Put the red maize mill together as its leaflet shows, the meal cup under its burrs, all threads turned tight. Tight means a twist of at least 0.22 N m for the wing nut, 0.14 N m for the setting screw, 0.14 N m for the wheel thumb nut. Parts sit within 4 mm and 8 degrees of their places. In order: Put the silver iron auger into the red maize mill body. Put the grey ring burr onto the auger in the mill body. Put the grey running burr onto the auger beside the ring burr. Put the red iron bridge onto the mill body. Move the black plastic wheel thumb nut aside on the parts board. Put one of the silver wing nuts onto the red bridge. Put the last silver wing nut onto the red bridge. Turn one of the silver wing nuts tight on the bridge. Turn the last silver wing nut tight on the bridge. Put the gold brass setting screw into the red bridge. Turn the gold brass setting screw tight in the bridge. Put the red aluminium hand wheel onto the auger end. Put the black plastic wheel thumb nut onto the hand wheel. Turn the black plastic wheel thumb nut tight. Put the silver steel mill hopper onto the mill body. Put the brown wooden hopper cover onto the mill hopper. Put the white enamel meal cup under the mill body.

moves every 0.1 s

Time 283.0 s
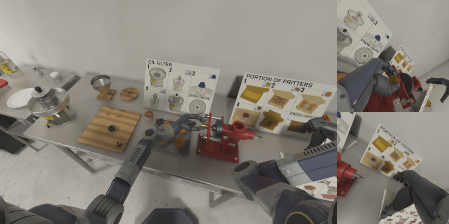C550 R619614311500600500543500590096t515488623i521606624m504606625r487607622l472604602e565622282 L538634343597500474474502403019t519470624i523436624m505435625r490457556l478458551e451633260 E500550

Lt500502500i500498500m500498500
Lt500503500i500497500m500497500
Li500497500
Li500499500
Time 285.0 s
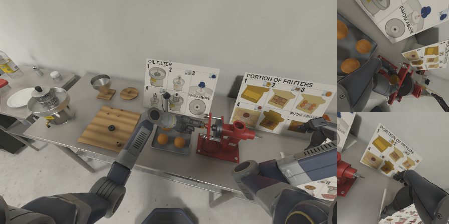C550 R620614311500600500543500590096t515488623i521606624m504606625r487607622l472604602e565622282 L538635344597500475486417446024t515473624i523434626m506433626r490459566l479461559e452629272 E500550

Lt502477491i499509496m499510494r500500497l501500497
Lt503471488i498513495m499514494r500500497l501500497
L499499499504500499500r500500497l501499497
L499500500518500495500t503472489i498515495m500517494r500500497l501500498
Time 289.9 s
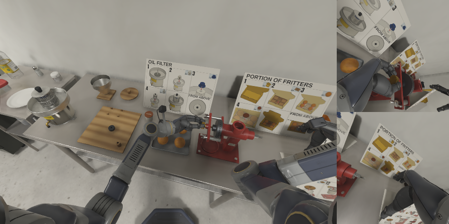C550 R620614311500600500543500590096t515488623i521606624m504606625r487607622l472604602e565622282 L538634344597501475477462410025t523472624i523434625m506430625r491460558l478459552e450633261 E500550

Lt494507500m500497500r499499505l501502505
Lr499499505
Lt497502501r500501503l500500503
Lm501500501r500501503l500500502
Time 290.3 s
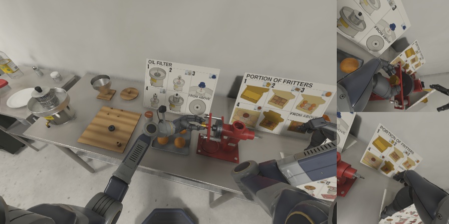C550 R620614311500600500543500590096t515488623i521606624m504606625r487607622l472604602e565622282 L538634344597501475477462410038t516480624i523427625m506427625r490460563l479460557e450633261 E500550

Lm501499500r500500502l500500502
Lt499500500i500500501
Lr500500501
Lr500500501l500501501
L496499500
L485499502
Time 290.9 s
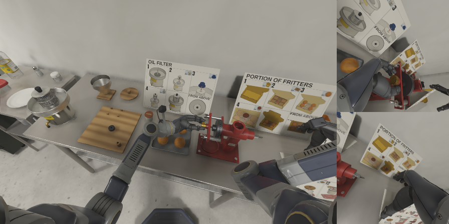C550 R620614311500600500543500590096t515488623i521606624m504606625r487607622l472604602e565622282 L538634344597501475477462410039t515480624i523427626m507426625r490460566l479461560e450633261 E500550

L473498504501500502500
L465496501503501508500
L462494497505502514500
L461493492506501516500
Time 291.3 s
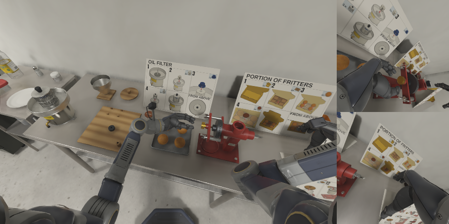C550 R620614311500600500543500590096t515488623i521606624m504606625r487607622l472604602e565622282 L526634345596509474479463409039t515480624i523427626m507426625r490460566l478461560e448633259 E500550

L462493488506501517500
L463492486505502517500
L464492485505502517500
L464492484506502517500
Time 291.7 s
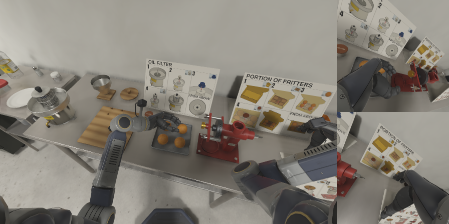C550 R620614311500600500543500590096t515488623i521606624m504606625r487607622l472604602e565622282 L510631340590535475487466407039t515480624i523427626m507426625r490460566l478461560e446634256 E500550

L464492484506502518500
L465492485506502518500
L465492485505502517500
L464492486505502517500
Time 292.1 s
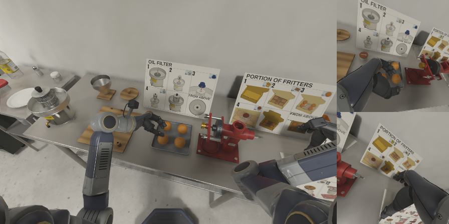C550 R620614311500600500543500590096t515488623i521606624m504606625r487607622l472604602e565622282 L492629333575562478494473404039t515480624i523427626m507426625r490460566l478461560e445634254 E500550

L464491488506502517500
L464490490506502517500
L464489491505502518500
L464489492505502518500
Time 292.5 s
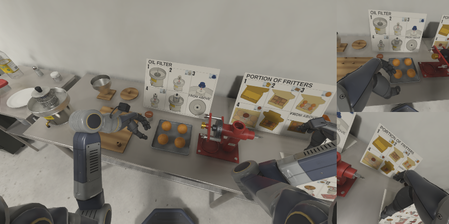C550 R620614312500600500543500590096t515488623i521606624m504606625r487607622l472604602e566622282 L475626329556581483498480402039t515480624i523427626m507426625r490460566l478461560e444634257 E500550

L464488492506502518500
L464487493506502517500
L465487493505502517500
L465487494505502517500
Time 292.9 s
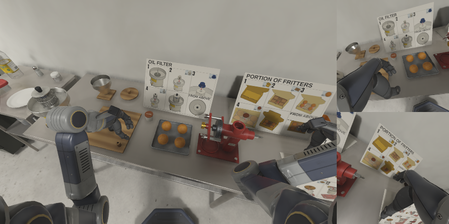C550 R620614312500600500543500590096t515488623i521606624m504606625r487607622l472604602e566622282 L459621327533594490500489401039t515480624i523427626m507426625r490460566l478461560e441632261 E500550

L466487494506502517500
L466487493506501517500
L469488493505501516500
L475491494504501513500e490498504
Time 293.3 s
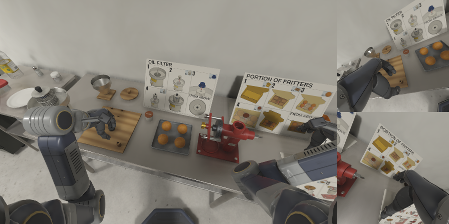C550 R620614311500600500543500590096t515488623i521606624m504606625r487607622l472604602e566622282 L443615325508600498500498400039t515480624i523427626m507426625r490460566l478461560e438631264 E500550

L482494495502501509500e491499501
L491497497e495499500
hold
L500500499500500500500
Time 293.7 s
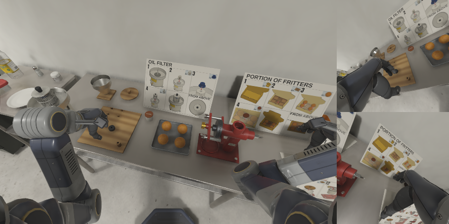C550 R620614312500600500543500590096t515488623i521606624m504606625r487607622l472604602e566622282 L438614324500600500499500400039t515480624i523427626m507426625r490460566l478461560e436631265 E500550

hold
hold
hold
L500500499
L500500500
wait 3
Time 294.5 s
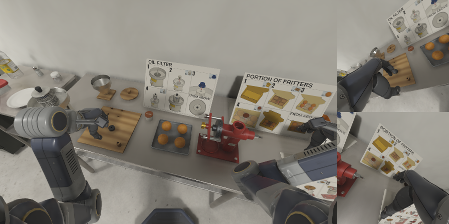C550 R620614311500600500543500590096t515488623i521606624m504606625r487607622l472604602e566622282 L438614324500600499499499400039t515480624i523427626m507426625r490460566l478461560e436631265 E500550

R500496499 L500497499
R500489499e500490501 L500490499e500491500
R499482499e499482499 L500481499e500482499
R499477499e499478499 L499477498e500478499
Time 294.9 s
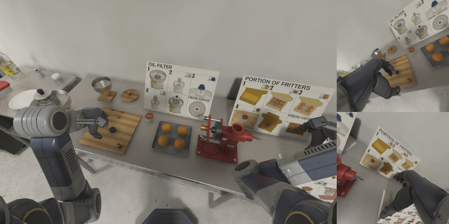C550 R620614311500600500543500590096t515488623i521606624m504606625r487607622l472604602e566623282 L438614324500600500499500400039t515480624i523427626m507426625r490460566l478461560e435632265 E500550

R500478498e500479500 L499479498e501479499
R500483498e499482499 L499483499e502482497
R500492499e498491498 L500491499e501490497
Re499498500 Le500498499
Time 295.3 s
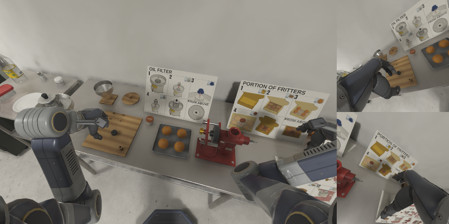C550 R620615312500600500543500590096t515488623i521606624m504606625r487607622l472604602e565623282 L438615324500600500499500400039t515480624i523427626m507426625r490460566l478461560e436631264 E500550

hold
hold
R499498499
hold
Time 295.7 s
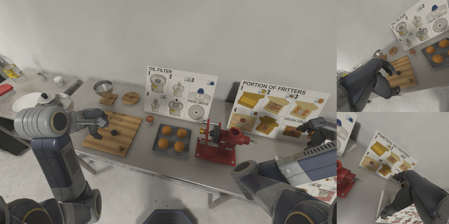C550 R620614311500600500543500590096t515488623i521606624m504606625r487607622l472604602e565622282 L438614324500600499499499400039t515480624i523427626m507426625r490460566l478461560e436631264 E500550

hold
Ri501500500m501500500r500484501l500495502
Ri502500500r500456492l502471507
Ri502500500m502500500r502439465l506443491
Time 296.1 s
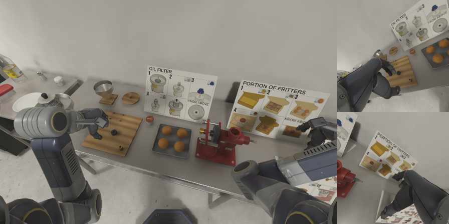C550 R620614312500600500543500590096t515488623i523605624m505606625r487572618l473583609e565622282 L438614324500600500499500400039t515480624i523427626m507426625r490460566l478461560e436631264 E500550

Rr503455448l507443463
Rl504470455
Rl500494469
Rl500500491
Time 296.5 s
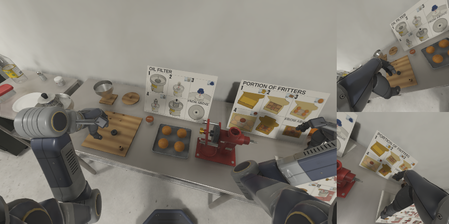C550 R620614312500600500543500590096t515488623i523606624m506606625r490540570l478539564e565622282 L438614324500600500499500400039t515480624i523427626m507426625r490460566l478461560e436631264 E500550

Rr500500496l501500496
R500499499
R500498501
R501495505501501500500e504499501
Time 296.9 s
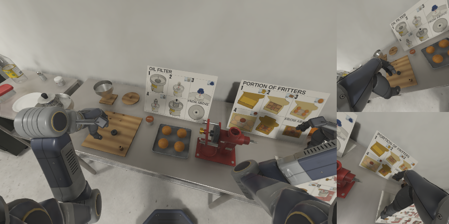C550 R620614312500600500543500590096t515488623i523606624m506606625r490540567l479539560e566622282 L438614324500600500499500400039t515480624i523427626m507426625r490460566l478461560e436631265 E500550

R502492508502502500500e506498501
R503490511503502501500e508497502
R503488514504502501500e509496503
R504485517504503500500e511495504
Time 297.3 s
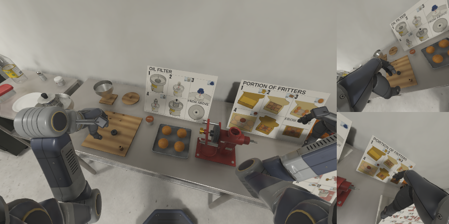C550 R621610317499600504545497589096t515488623i523606624m506606625r490540567l479539560e569621283 L438614324500600500499500400039t515480624i523427626m507426625r490460566l478461560e436631265 E500550

R504482519504504500500e513493504
R504480520504504501500e516492504
R504478522504504501500e518491503
R505477523504505500500e520490502
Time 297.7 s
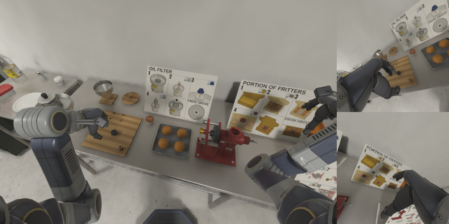C550 R623600328499600510551492585096t515488623i523606624m506606625r490540567l479539560e576617285 L438614324500600500499500400039t515480624i523427626m507426625r490460566l478461560e435631265 E500550

R506477523504506500500e521489501
R506477523504507501500e523488500
R506477523503508500500e525486499
R507479521502509500500e527485497
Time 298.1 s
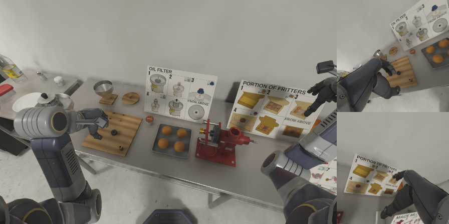C550 R626591339500599514561489579096t515488623i523606624m506606625r490540567l479539560e587611285 L438614324500600500499500400039t515480624i523427626m507426625r490460566l478461560e435631264 E500550

R508481520502510500500e528483495
R510484518501512500500e529482492
R513488515501513499500e529481490
R516492512500514499500e529480487
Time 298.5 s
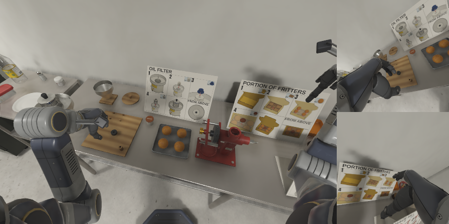C550 R632585347503599514574488566096t515488623i523606624m506606625r490540567l479539560e600603282 L438614324500600500499500400039t515480624i523427626m507426625r490460566l478461560e435631264 E500550

R519496509500516499500e529477486
R522500506500517498500e528476483
R524503502500516497500e527475481
R523505499500515498500e525473480
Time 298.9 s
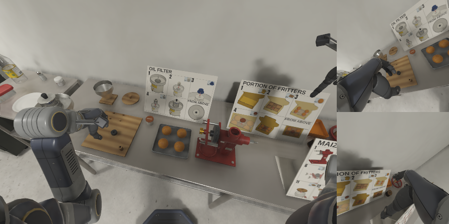C550 R642586350509599511588487546096t515488623i523606624m506606625r490540567l479539560e612592274 L438614324500600500499500400039t515480624i523427626m507426625r490460566l478461560e435631264 E500550

R519507497500513499500e523471481
R514508497500511499500e520470482
R511510495499510500500e518467482
R511513490499510502500e515468482
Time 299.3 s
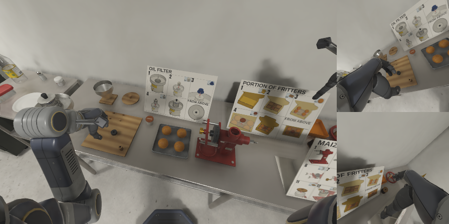C550 R649590348511599508594487530096t515488623i523606624m506606625r490540567l479539560e621579266 L438614324500600500499500400039t515480624i523427626m507426625r490460566l478461560e435631264 E500550

R513516484498511502500e513468479
R517517479498512502500e510470481
R520517474498514502500e508469480
R522518469498515502500e506472482
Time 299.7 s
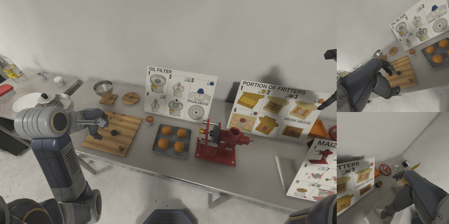C550 R657599338509600503599491511096t515488623i523606624m506606625r490540567l479539560e626566257 L438614324500600500499500400039t515480624i523427626m507426625r490460566l478461560e435631264 E500550

R524516465498516502500e504473483 Le500500502
R523514464499516502500e502473483
R523512462499517501500e501477486
R522510462499517500500e499479488 Le500500498
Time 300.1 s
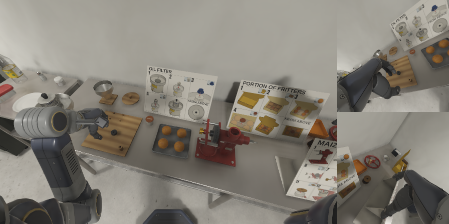C550 R668606322507600499599493486096t515488623i523606624m506606625r490540567l479539560e627555249 L438615324500600500499500400039t515480624i523427626m507426625r490460566l478461560e435631264 E500550

R520508463499515500500e498478489
R517505464499514500500e498483490
R515502468500513499500e498486491
R513502472500511499500e498488493
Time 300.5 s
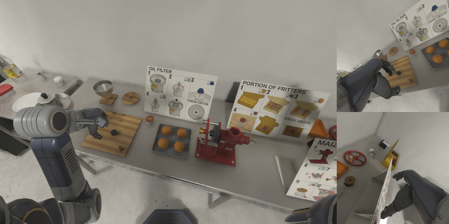C550 R676608308507600497594492466096t515488623i523606624m506606625r490540567l479539560e626546243 L438614324500600500499500400039t515480624i523427626m507426625r490460566l478461560e435631265 E500550

R509502476500509499500e498489495
R507500481500507499500e499493497
R504500487499505499500e499496499
R501500493e499497500
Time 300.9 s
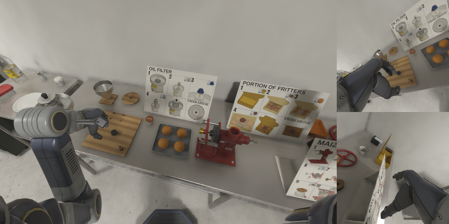C550 R679609301508600496590491457096t515488623i523606624m506606625r490540567l479539560e625543241 L438614324500600500499500400039t515480624i523427626m507426625r490460566l478461560e435631265 E500550

hold
R499498499
hold
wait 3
R498499499
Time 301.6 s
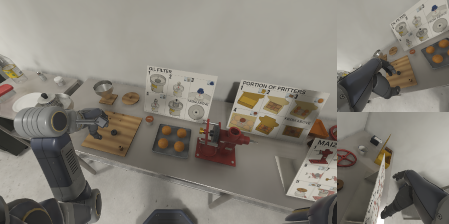C550 R679609301508600495590491457096t515488623i523606624m506606625r490540567l479539560e625542241 L438614324500600500499500400039t515480624i523427626m507426625r490460566l478461560e435631265 E500550

hold
hold
hold
Re501505499
Re503514497
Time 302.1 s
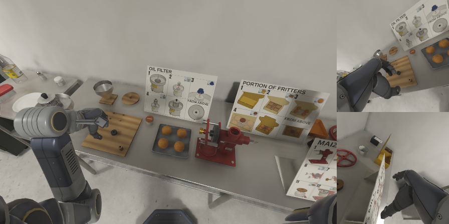C550 R679609301508600495590491457096t515488623i523606624m506606625r490540567l479539560e626543241 L438614324500600500499500400039t515480624i523427626m507426625r490460566l478461560e435631265 E500550

Re503517496
hold
hold
hold
hold
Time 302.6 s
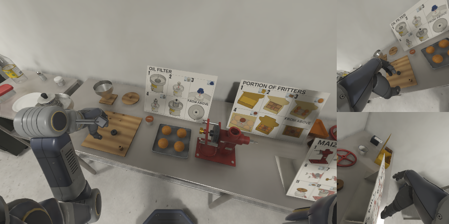C550 R679609301508600496590491457096t515488623i523606624m506606625r490540567l479539560e626547240 L438614324500600500499500400039t515480624i523427626m507426625r490460566l478461560e435631265 E500550

B498498501
B495495504
B492491507
B489487509
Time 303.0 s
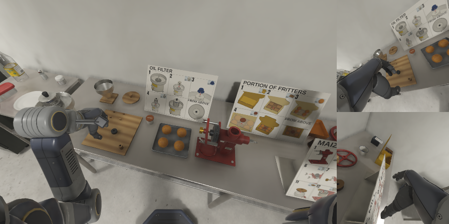C550 R679608300508600495590490457096t515488623i523606624m506606625r490540567l479539560e627547239 L438614324500600499499499400039t515480624i523427626m507426625r490460566l478461560e436631263 E500550

B486484512
B482481515
B479477518
B477473520
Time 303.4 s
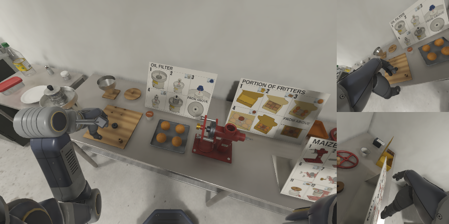C550 R679608300508600495590491457096t515488623i523606624m506606625r490540567l479539560e627547239 L438614324500600499499499400039t515480624i523427626m507426625r490460566l478461560e436631264 E500550

B474470522
B471468524
B469465527
B467461529
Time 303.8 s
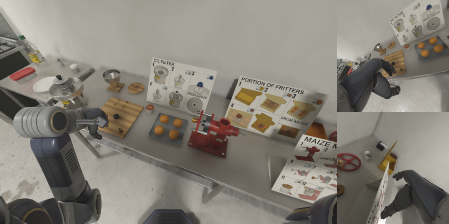C550 R679609300508600495590491457096t515488623i523606624m506606625r490540567l479539560e628547239 L438614324500600499499499400039t515480624i523427626m507426625r490460566l478461560e437631262 E500550

B464458531
B462456532
B460454534
B459452536
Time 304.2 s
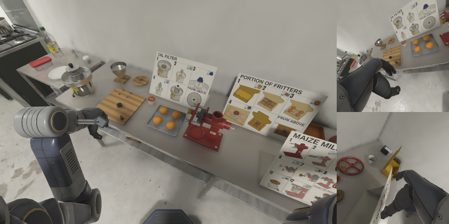C550 R679608300508600495590491457096t515488623i523606624m506606625r490540567l479539560e627547240 L438614324500600500499500400039t515480624i523427626m507426625r490460566l478461560e435631265 E500550

B457450537
B456448538
B455447539
B454446540
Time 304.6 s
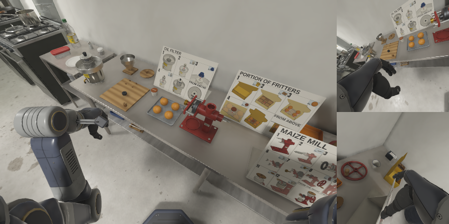C550 R679608301508600496590491457096t515488623i523606624m506606625r490540567l479539560e627547240 L438614324500600500499500400039t515480624i523427626m507426625r490460566l478461560e435631265 E500550

B453445541
B452444541
B452444541
B452444542
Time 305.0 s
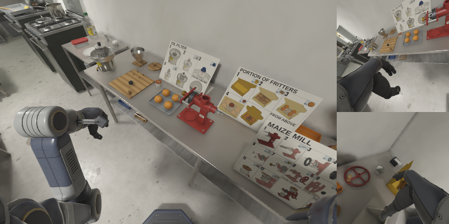C550 R679609301508600495590491457096t515488623i523606624m506606625r490540567l479539560e629547240 L438614324500600500499500400039t515480624i523427626m507426625r490460566l478461560e438631261 E500550

B453444542
B453444541
B453445540
B454446540
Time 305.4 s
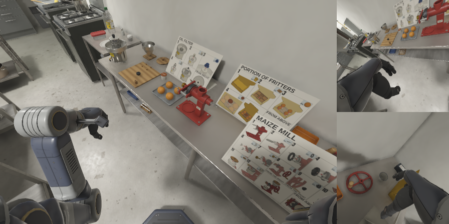C550 R679609301508600495590491457096t515488623i523606624m506606625r490540567l479539560e626547240 L438614324500600500499500400039t515480624i523427626m507426625r490460566l478461560e435631265 E500550

B455447540
B456448539
B457450537
B458452535
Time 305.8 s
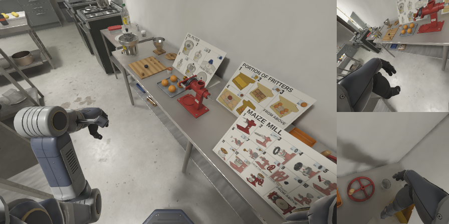C550 R679609301508600496590491457096t515488623i523606624m506606625r490540567l479539560e626547241 L438614324500600500499500400039t515480624i523427626m507426625r490460566l478461560e435631265 E500550

B460454534
B462456533
B464458531
B466461529
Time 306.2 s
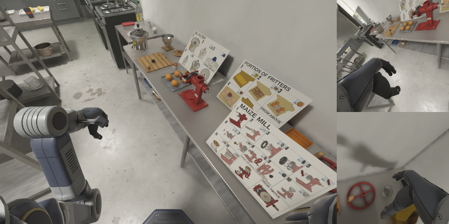C550 R679609301508600496590491457096t515488623i523606624m506606625r490540567l479539560e628547240 L438614324500600500499500400039t515480624i523427626m507426625r490460566l478461560e437631263 E500550

B469464527
B471467525
B474470522
B477474520
